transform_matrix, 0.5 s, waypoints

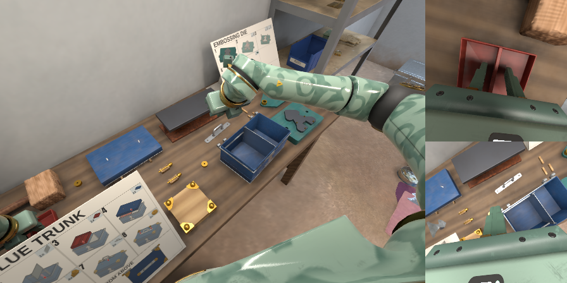R 508 -199 1086, 50 3 -87, 6 -100 0, 0. L 439 435 844, 22 10 -97, 37 -93 -1, 36. Base. Camera 101 -26 1499, 58 -21 -78, -34 -94 0
right matrix: 0.864 0.062 0.500 0.508 0.054 -0.998 0.030 -0.199 0.501 0.001 -0.866 1.086; gripper: 0.000
left matrix: 0.904 0.365 0.224 0.439 0.351 -0.931 0.101 0.435 0.246 -0.013 -0.969 0.844; gripper: 0.036
base: 0.000 0.000 0.000

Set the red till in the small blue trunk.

right matrix: 0.864 0.062 0.500 0.508 0.054 -0.998 0.030 -0.199 0.500 0.001 -0.866 1.086
left matrix: 0.904 0.365 0.225 0.439 0.351 -0.931 0.102 0.435 0.246 -0.013 -0.969 0.847; gripper: 0.000
